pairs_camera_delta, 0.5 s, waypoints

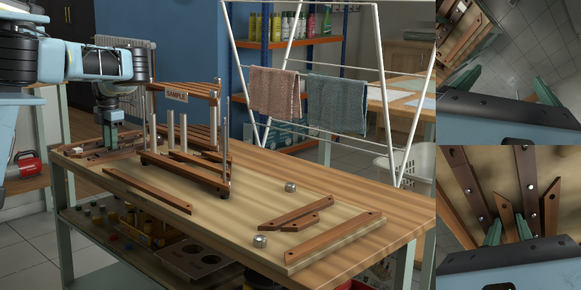R -341 1 1642, 0 96 29, 65 22 -73, 32. L -622 -267 1703, 0 96 30, -98 -6 19, 110. Base. Camera 510, 0 -96 -29

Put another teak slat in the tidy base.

R: position x=+0 y=-6 z=-2 grip=-32 | L: position x=+0 y=+0 z=+0 | base forward=+0 left=+0 turn_left=+0.0
